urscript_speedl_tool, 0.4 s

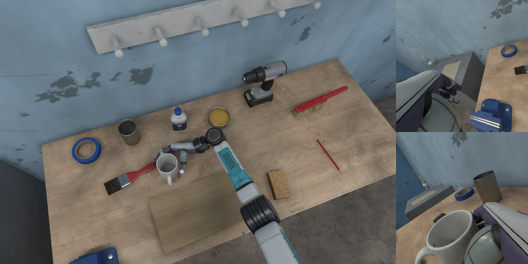R -95 945 319, -49 44 -75, -83 0 55, 93, tips 15 -9 122, 21 103 119, 4 105 123, -12 105 120, -28 101 99. L -207 589 -83, 0 100 0, 91 0 -42, 93, tips 15 10 122, 21 -103 119, 4 -105 123, -13 -106 119, -28 -101 98. Camera 998, 2 89 45, 100 -2 0

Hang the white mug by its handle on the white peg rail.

speedl(in_tool([0.001, 0.000, 0.002, 0.00, 0.00, 0.00]), a=5) # right
rq_move(43) # right
set_thumb([0.000, 0.032, 0.000]) # right
set_index([0.000, -0.014, 0.003]) # right
set_middle([0.000, -0.029, -0.001]) # right
set_ring([0.000, -0.030, 0.000]) # right
set_little([0.000, -0.018, 0.009]) # right
speedl(in_tool([-0.003, 0.002, 0.001, 0.00, 0.00, 0.00]), a=5) # left
rq_move(0) # left
set_thumb([0.000, 0.000, 0.000]) # left
set_index([0.000, 0.000, 0.000]) # left
set_middle([0.000, 0.000, 0.000]) # left
set_ring([0.000, 0.000, 0.000]) # left
set_little([0.000, 0.000, 0.000]) # left
